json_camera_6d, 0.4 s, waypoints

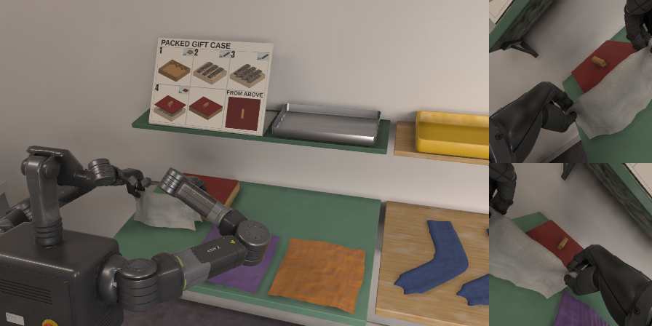R -185 132 1600, 11 74 66, 19 -67 72, 0, tips 16 42 122, 21 56 125, 4 56 124, -12 53 122, -27 54 109. L -374 111 1659, 10 75 66, -39 64 -66, 0, tips 15 -42 122, 20 -55 125, 4 -54 123, -12 -51 122, -28 -53 109. Base. Camera 1788, -5 -86 -50
{"right": {"position": [-0.185, 0.132, 1.600], "rotation": [-0.976, -0.050, 0.213, 0.191, -0.668, 0.719], "gripper": 0.000, "thumb": [0.016, 0.042, 0.122], "index": [0.021, 0.056, 0.125], "middle": [0.004, 0.056, 0.124], "ring": [-0.012, 0.053, 0.122], "little": [-0.027, 0.054, 0.109]}, "left": {"position": [-0.374, 0.111, 1.659], "rotation": [0.916, 0.187, -0.356, -0.388, 0.640, -0.663], "gripper": 0.000, "thumb": [0.015, -0.042, 0.122], "index": [0.020, -0.055, 0.125], "middle": [0.004, -0.054, 0.123], "ring": [-0.012, -0.051, 0.122], "little": [-0.028, -0.053, 0.109]}, "base": [0.000, 0.000, 0.000]}

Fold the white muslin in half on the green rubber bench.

{"right": {"position": [-0.179, 0.112, 1.609], "rotation": [-0.975, -0.047, 0.216, 0.188, -0.691, 0.698], "gripper": 0.000, "thumb": [0.017, 0.052, 0.118], "index": [0.021, 0.049, 0.122], "middle": [0.004, 0.054, 0.123], "ring": [-0.012, 0.053, 0.122], "little": [-0.027, 0.055, 0.109]}, "left": {"position": [-0.369, 0.090, 1.669], "rotation": [0.916, 0.187, -0.355, -0.384, 0.666, -0.640], "gripper": 0.000, "thumb": [0.017, -0.052, 0.118], "index": [0.020, -0.047, 0.122], "middle": [0.004, -0.053, 0.123], "ring": [-0.012, -0.051, 0.122], "little": [-0.028, -0.054, 0.109]}, "base": [0.000, 0.000, 0.000]}
